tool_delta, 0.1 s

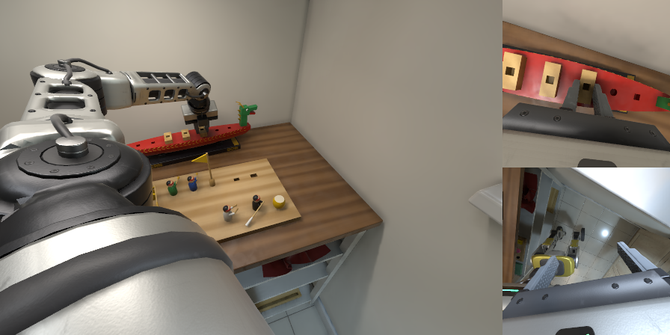R 318 76 -100, 0 100 0, 83 0 -56, 110. L -187 386 655, -16 90 40, 93 0 37, 25. Base. Head 52 42. Camera 480, 0 66 75, 100 0 0

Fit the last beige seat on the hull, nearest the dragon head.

R500500500 L498501503500500500475 B500500500
